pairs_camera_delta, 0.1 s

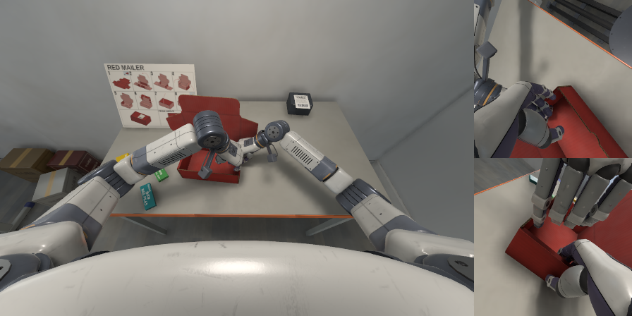R 22 16 704, -8 55 83, -100 -9 -3, 4, tips 15 45 123, 21 64 124, 4 64 124, -12 64 121, -27 64 109. L -47 20 591, -37 24 90, -92 -27 -30, 39, tips 15 -27 125, 25 -95 126, 4 -67 125, -13 -67 122, -28 -69 109. Base. Head 0 56. Camera 1405, 0 -56 -83

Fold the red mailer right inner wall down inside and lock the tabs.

R: position x=+21 y=+2 z=+1 rotation rx=+0.0 ry=-1.9 rz=-3.3 grip=-4 thumb thumb_x=+0 thumb_y=+11 thumb_z=-4 index index_x=+0 index_y=-10 index_z=-3 middle middle_x=+1 middle_y=-7 middle_z=-3 ring ring_x=+0 ring_y=-3 ring_z=-1 little little_x=+0 little_y=+0 little_z=+0 | L: position x=-36 y=-16 z=+4 rotation rx=-1.9 ry=-0.5 rz=-2.1 grip=-12 thumb thumb_x=+0 thumb_y=+0 thumb_z=+0 index index_x=-3 index_y=+26 index_z=+0 middle middle_x=+0 middle_y=+0 middle_z=+0 ring ring_x=+0 ring_y=+0 ring_z=+0 little little_x=+0 little_y=+0 little_z=+0 | base forward=+0 left=+0 turn_left=+0.0 | head pan=-0.1 tilt=+0.0
